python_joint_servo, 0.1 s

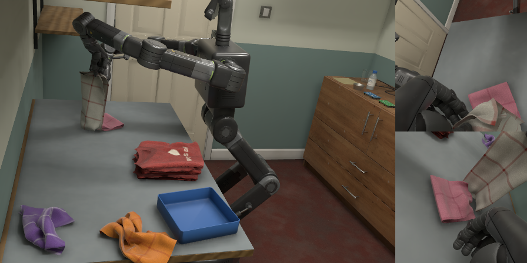R joints 77 55 -77 88 113 -64 -56, 497 -222 88, 1 6 -100, 17 98 6, 20, tips 15 30 125, 21 64 125, 4 64 125, -12 65 122, -27 67 110. L joints 105 0 -86 36 120 -103 -90, 544 3 249, 14 15 -98, 66 72 21, 1, tips 17 -42 122, 21 -59 125, 4 -58 125, -12 -54 122, -27 -57 109. Torso joints 274. Base. Camera 586 1742 784, -26 -88 -40, -96 23 13
right.servo_j([1.352, 0.963, -1.340, 1.539, 1.978, -1.121, -0.970])
right.gripper.move(0.020)
right.move_thumb(0.015, 0.030, 0.125)
right.move_index(0.021, 0.064, 0.125)
right.move_middle(0.004, 0.064, 0.125)
right.move_ring(-0.012, 0.065, 0.122)
right.move_little(-0.027, 0.067, 0.110)
left.servo_j([1.831, 0.001, -1.508, 0.637, 2.090, -1.790, -1.570])
left.gripper.move(0.001)
left.move_thumb(0.017, -0.042, 0.122)
left.move_index(0.021, -0.059, 0.125)
left.move_middle(0.004, -0.058, 0.125)
left.move_ring(-0.012, -0.054, 0.122)
left.move_little(-0.027, -0.057, 0.109)
torso.move(0.274)
base.move(0.000, 0.000, 0.000)

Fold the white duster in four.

right.move_index(0.021, 0.065, 0.125)
left.servo_j([1.825, 0.004, -1.495, 0.714, 2.090, -1.803, -1.597])
left.gripper.move(0.000)
left.move_thumb(0.017, -0.054, 0.117)
left.move_index(0.021, -0.050, 0.122)
left.move_middle(0.004, -0.055, 0.123)
